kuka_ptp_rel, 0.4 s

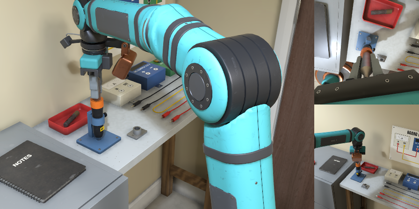R joints 37 13 88 0 79 128, 639 -435 167, 0 0 -100, 25 -97 0, 23. Camera 83 458 723, 33 -80 -50, -92 -40 3

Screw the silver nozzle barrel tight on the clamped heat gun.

PTP_REL {A1 0.04, A2 -0.03, A3 0.06, A4 0.07, A5 -0.02, A6 11.56}
GRIP(0.0)
